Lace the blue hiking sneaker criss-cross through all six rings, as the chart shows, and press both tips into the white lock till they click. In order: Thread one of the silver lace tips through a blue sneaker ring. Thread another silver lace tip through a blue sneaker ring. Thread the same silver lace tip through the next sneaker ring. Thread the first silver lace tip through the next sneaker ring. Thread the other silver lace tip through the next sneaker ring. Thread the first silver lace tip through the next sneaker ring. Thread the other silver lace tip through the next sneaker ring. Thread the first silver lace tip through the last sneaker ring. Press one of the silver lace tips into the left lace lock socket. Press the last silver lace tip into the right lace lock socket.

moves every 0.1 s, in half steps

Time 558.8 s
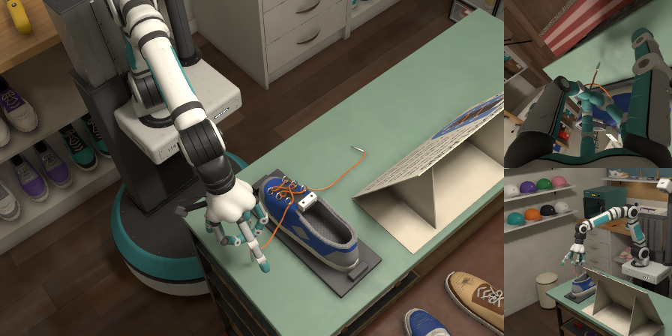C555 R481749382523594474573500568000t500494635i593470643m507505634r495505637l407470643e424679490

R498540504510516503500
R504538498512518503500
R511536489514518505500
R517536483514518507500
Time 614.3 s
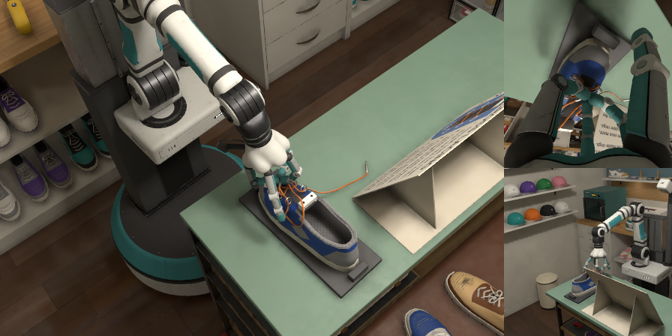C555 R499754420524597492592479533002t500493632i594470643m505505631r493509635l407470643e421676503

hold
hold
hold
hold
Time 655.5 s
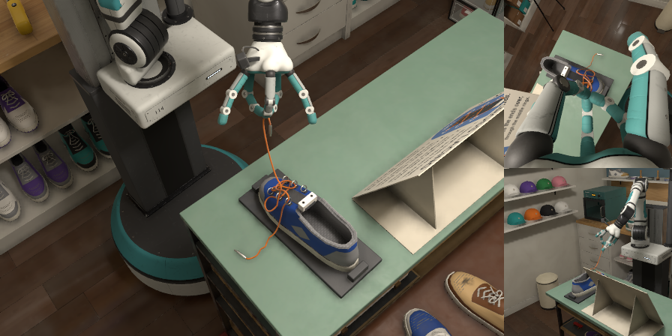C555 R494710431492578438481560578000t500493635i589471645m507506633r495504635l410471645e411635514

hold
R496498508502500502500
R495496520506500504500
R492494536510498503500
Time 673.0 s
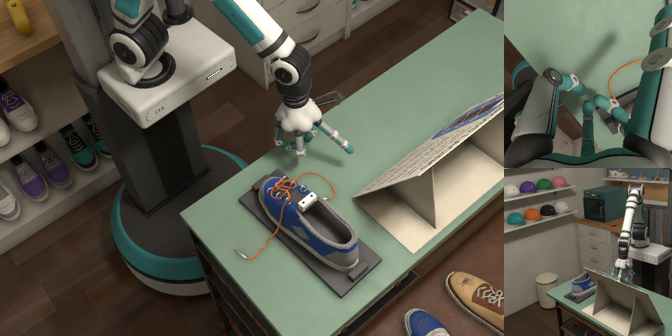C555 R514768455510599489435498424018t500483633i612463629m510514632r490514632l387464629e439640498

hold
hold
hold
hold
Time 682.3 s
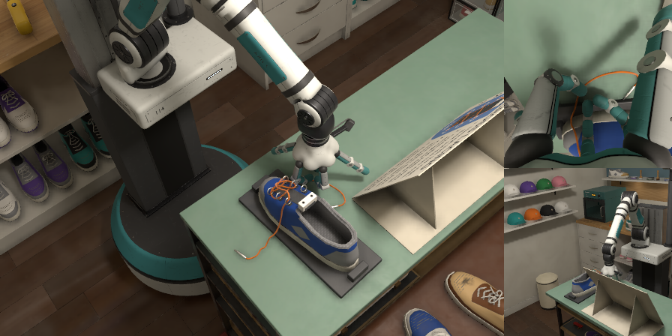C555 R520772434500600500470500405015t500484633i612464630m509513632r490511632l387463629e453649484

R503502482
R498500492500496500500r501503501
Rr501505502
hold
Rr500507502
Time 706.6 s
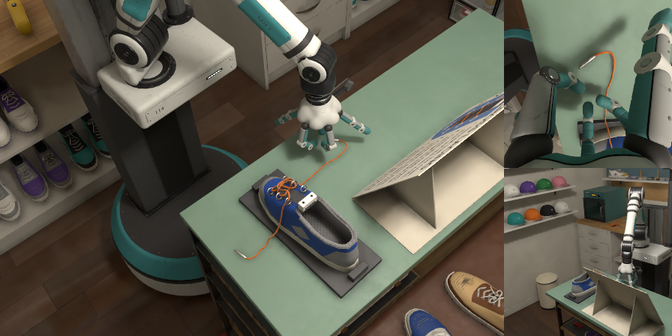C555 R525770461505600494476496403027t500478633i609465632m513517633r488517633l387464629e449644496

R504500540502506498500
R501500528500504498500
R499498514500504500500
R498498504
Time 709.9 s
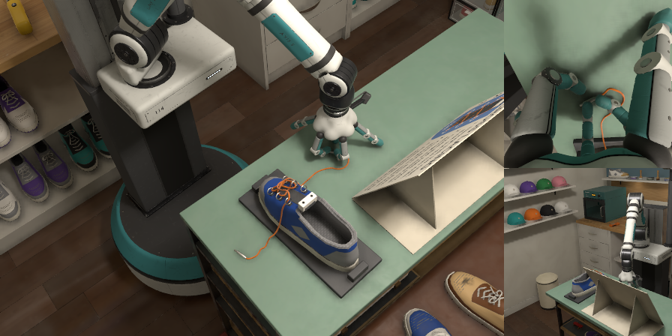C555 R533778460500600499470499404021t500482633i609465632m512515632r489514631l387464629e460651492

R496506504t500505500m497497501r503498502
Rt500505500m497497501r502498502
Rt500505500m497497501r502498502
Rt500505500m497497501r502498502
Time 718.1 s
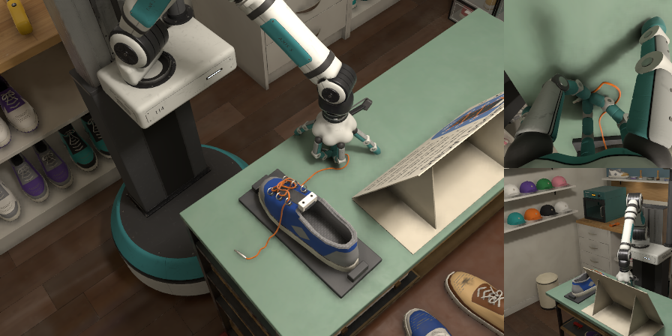C555 R532779456500600500465500406003t500492634i603467637m506507634r493508634l396466637e460652490

R496486498l506502504
R498472498i497501502l506502504
R498468500i497501502l506502503
R498474502
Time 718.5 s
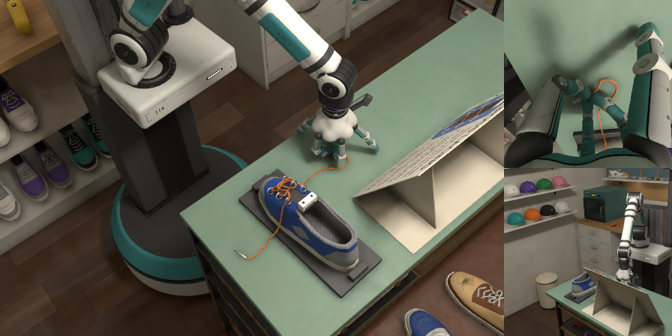C555 R532775456500600500465500406003t500492634i599468640m506507634r493508634l403468641e458650491

R498484500
hold
hold
hold
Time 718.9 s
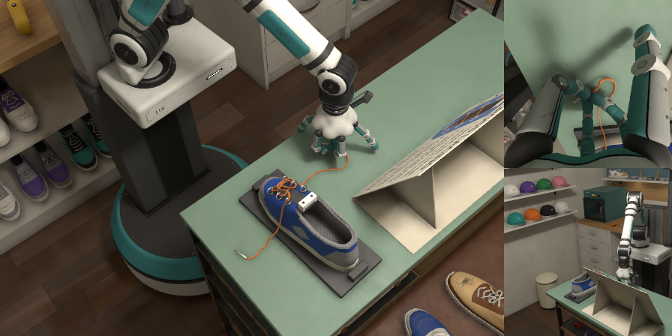C555 R532772456500600500465500406003t500492634i597469642m506507634r493508634l407470642e457649491

R496484498498500496500
R496464496494502494500
R496438492489504491500
R495420488485506487500
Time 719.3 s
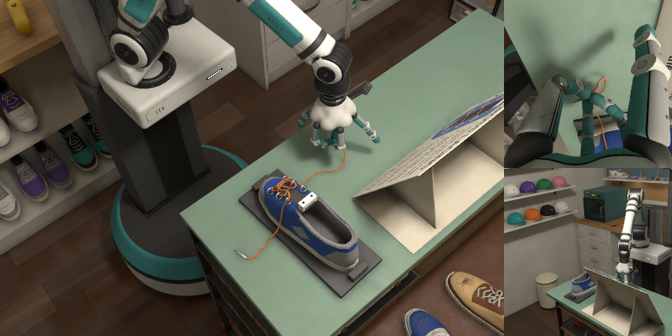C555 R532763454506600494463496407003t500492634i597469642m506507634r493508634l407470642e452646494

R493408486483506483500
R491402484483506483500
R487398483483508485500
R485396481485510485500
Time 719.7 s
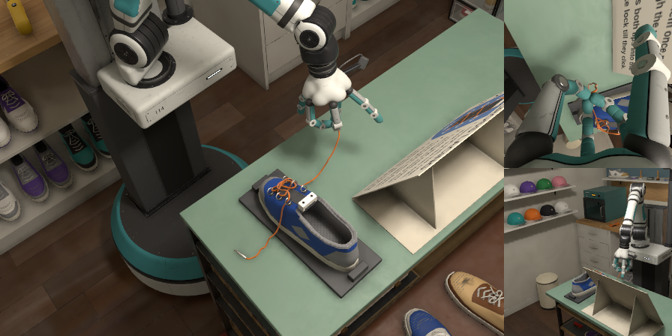C555 R531744451516597482458490410003t500492634i597469642m506507634r493508634l407470642e437639501

R483392479485510485500
R481392477485510485500
R481392477487510483500
R481392477487508483500
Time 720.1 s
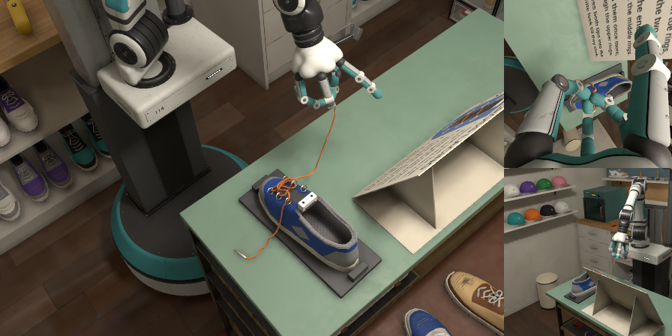C555 R528720446527592470449487415003t500492634i597469642m506507634r493508634l407470642e422636508

R481394477487508483500
R481398473487510485500
R478412461491510484500
R477428445493510486500
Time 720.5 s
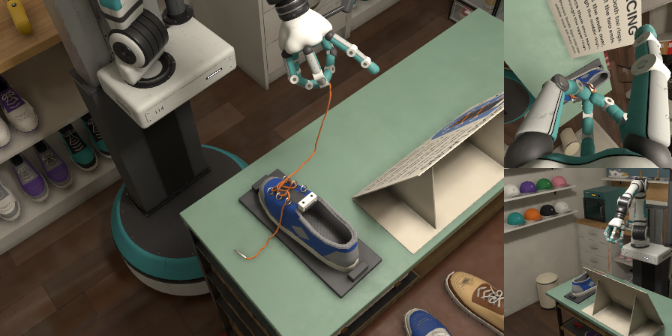C555 R523696437536584460441487420003t500492634i597469642m506507634r493508634l407470642e413635513

R474448431495512488500
R474460425499512488500
R472466419499512488500
R474468415499512490500
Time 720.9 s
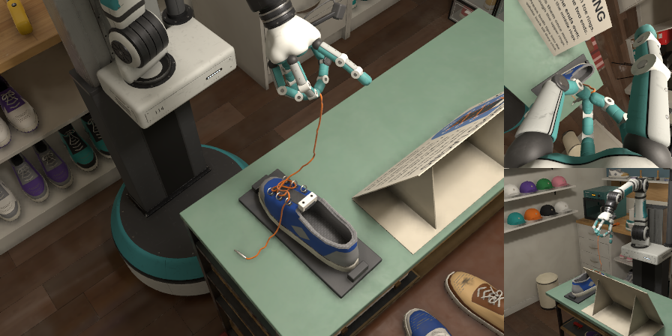C555 R518687420540580456433492426003t500492634i597469642m506507634r493508634l407470642e413635513

R486480415502512492500
R502496414502510492500
R518512413504508494500
R526522415504508498500
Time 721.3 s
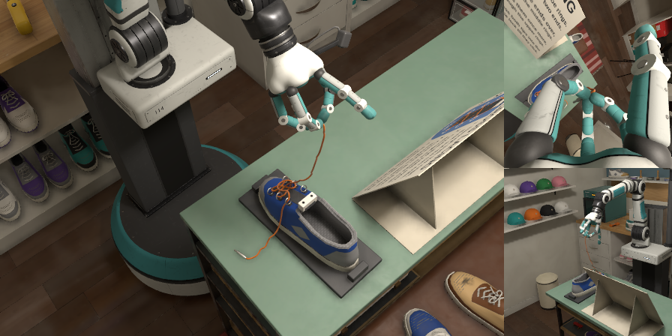C555 R520688401540580456428498431003t500492634i597469642m506507634r493508634l406470642e422636504

R530530418504508500500
R530534424504506498500
R529540436504504498500
R525546445502502500500
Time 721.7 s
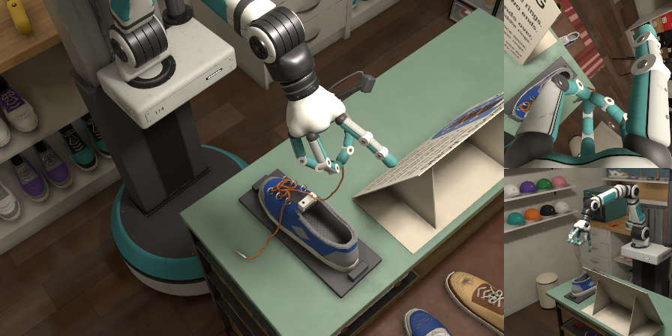C555 R527696385538582457425501434003t500492634i597469642m506507634r493508634l406470642e434640490

R526548453500500502500
R524548457500500502500
R518538469
R511522479502500500500
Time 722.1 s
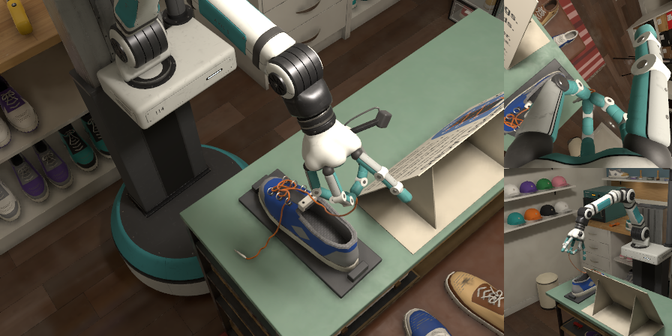C555 R532706377537583458425500434003t500492634i597469642m506507634r493508634l406470642e441646481

R504506492
R498502498
hold
hold
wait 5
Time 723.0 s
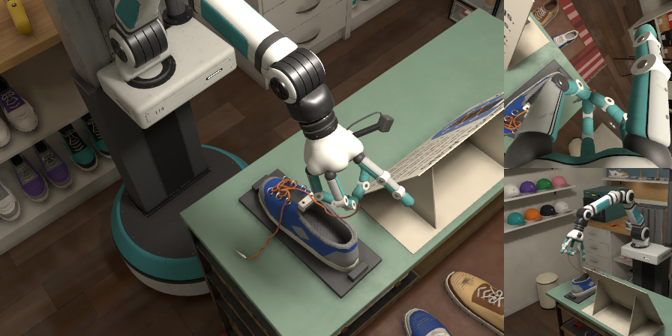C555 R533707376537583458425500434003t500492634i597469642m506507634r493508634l406470642e443647479

R496496500e500508500
Re500516500
Re500520500
Re500522500
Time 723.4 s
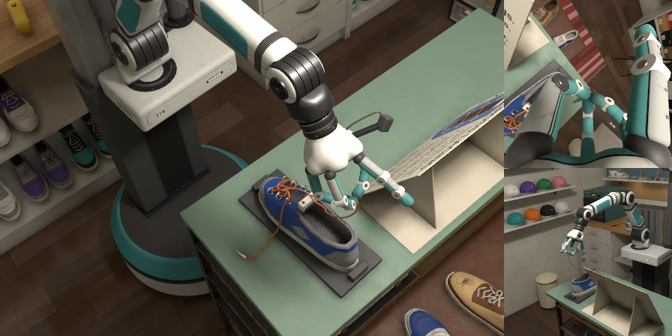C555 R532707376537583458425500434003t500492634i597469642m506507634r493508634l406470642e442649479

Re500528500
R498496500e500532500
Re502536500
Re502538498
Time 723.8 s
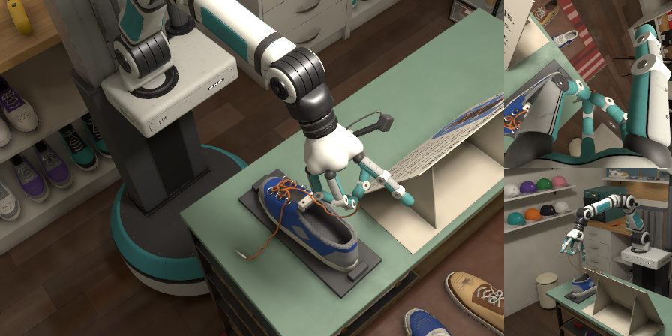C555 R533707376537583458425500434003t500492634i597469642m506507634r493508634l406470642e442656479

Re502540498
Re502540498
Re504542498
Re504542496
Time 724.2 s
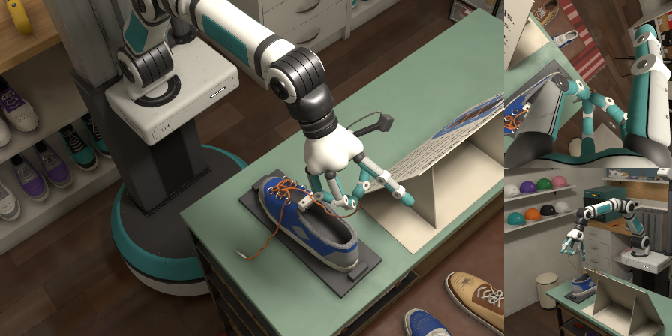C555 R533707376537583458425500434003t500492634i597469642m506507634r493508634l406470642e443665479

Re504542496
Re506542496
Re506544494
Re506546494
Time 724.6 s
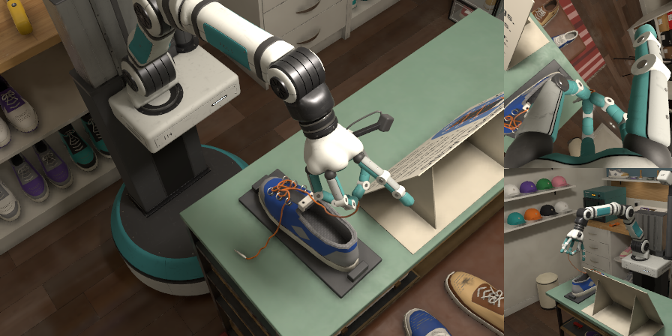C555 R533706376537583458425500434003t500492634i597469642m506507634r493508634l406470642e444674478

Re508546492
Re508546492
Re509546489
Re509546489
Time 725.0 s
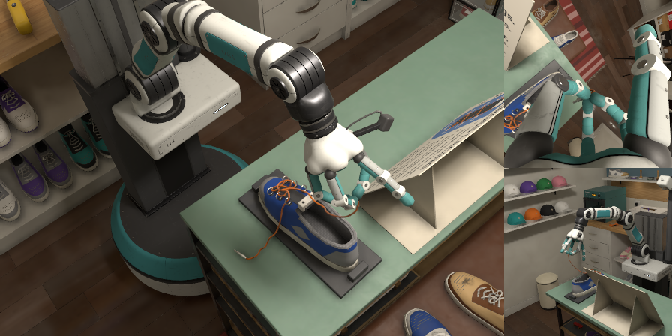C555 R533706376537583458425500434003t500492634i597469642m506507634r493508634l406470642e445684476

R498500500e508538492
Re506528494
hold
R496500502e502512498
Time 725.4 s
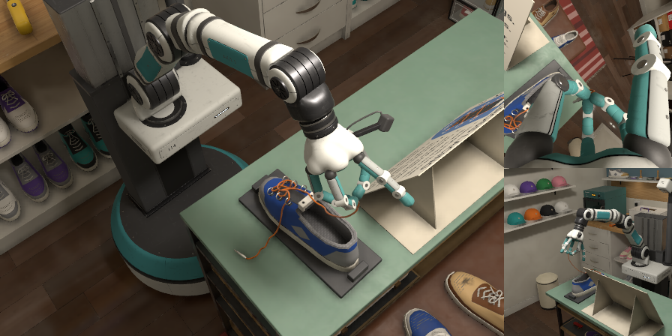C555 R533706376537583458425500434003t500492634i597469642m506507634r493508634l406470642e447690474

hold
R498500500
hold
hold
R496498500
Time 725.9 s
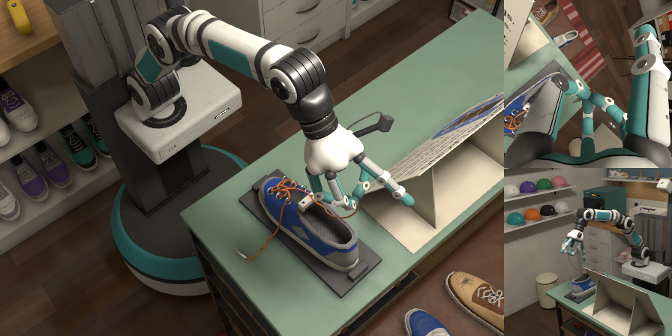C555 R533707376537583458425500434003t500492634i597469642m506507634r493508634l406470642e447691474

hold
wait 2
R490500493
R479500483
R464502472
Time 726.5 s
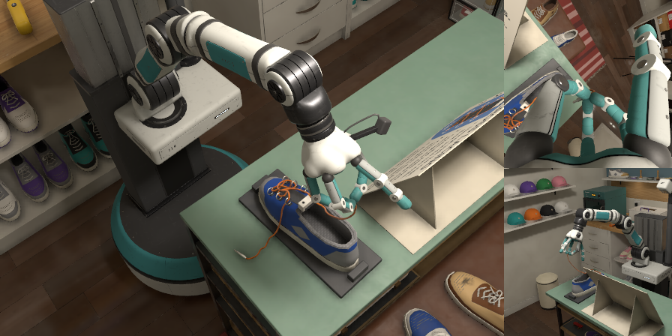C555 R531707375537583458425500434003t500492634i597469642m506507634r493508634l406470642e446691473

R452502460
R446502455
R445504453
R458502464
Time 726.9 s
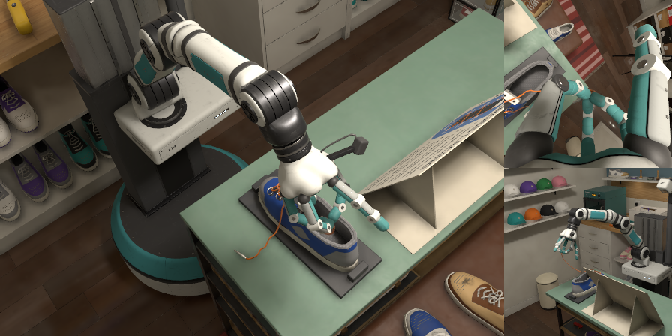C555 R520708365537583458425500434003t500492634i597469642m506507634r493508634l406470642e443692469

R473500479498500500500
R488498493
hold
hold
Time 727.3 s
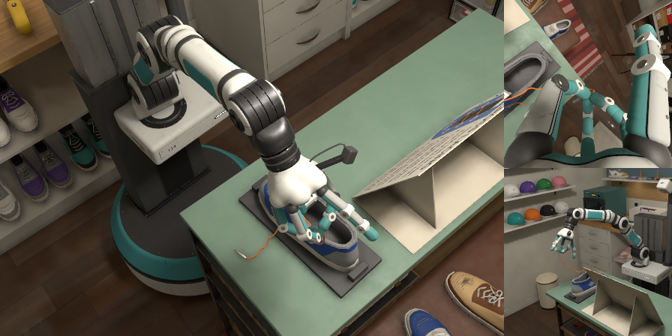C555 R517708362537583458425500434003t500492634i597469642m506507634r493508634l406470642e442692468

hold
hold
hold
hold
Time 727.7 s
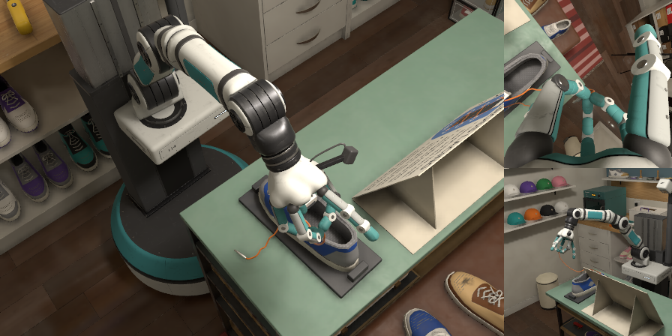C555 R517708362537583458425500434003t500492634i597469642m506507634r493508634l406470642e442692468

hold
hold
hold
hold
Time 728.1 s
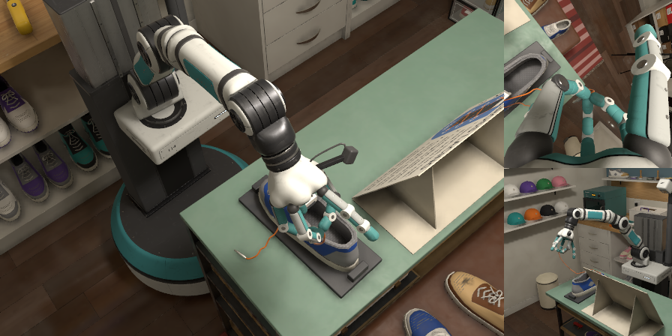C555 R517708362537583458425500434003t500492634i597469642m506507634r493508634l406470642e442692468

hold
hold
hold
hold
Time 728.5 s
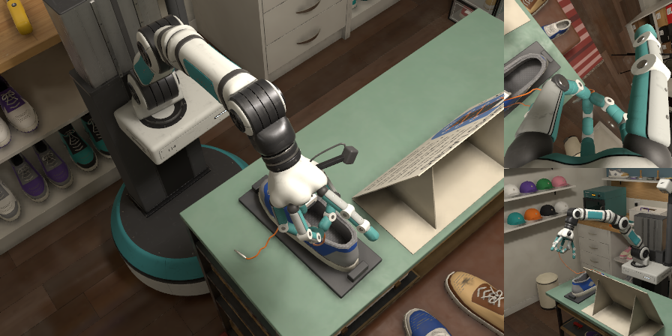C555 R517708362537583458425500434003t500492634i597469642m506507634r493508634l406470642e442692468

hold
hold
hold
hold
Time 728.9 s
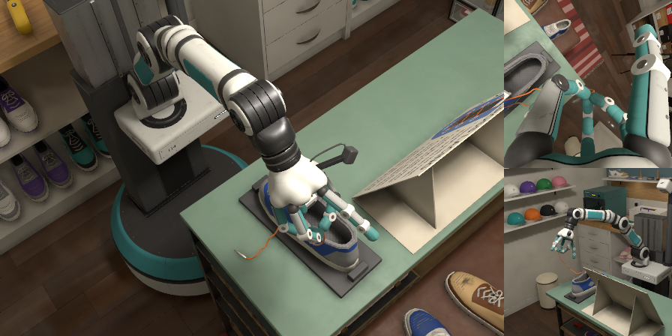C555 R517708362537583458425500434003t500492634i597469642m506507634r493508634l406470642e442692468

hold
hold
R496492506
R495482516498500498500
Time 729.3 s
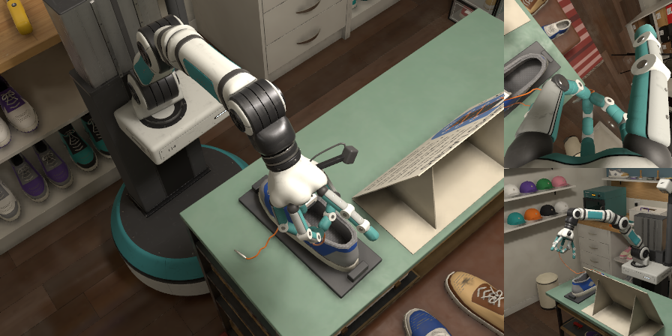C555 R517708362537583458425500434003t500492634i597469642m506507634r493508634l406470642e442692469

R493466528496500496500
R492452538496500496500
R494452542496500496500
R500460540496500496500
